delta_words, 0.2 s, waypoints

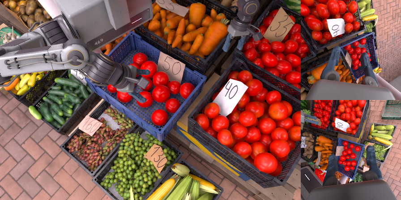R -66 737 385, 55 83 12, -14 24 -96, 72. L 273 912 639, -14 93 -34, -94 -24 -26, 50. Base. Camera 1671, -6 91 41, 100 6 0

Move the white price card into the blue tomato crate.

R right 0 L right 38 down 63 away 6 tipnear 5 ccw 3 tipleft 4 B500500500
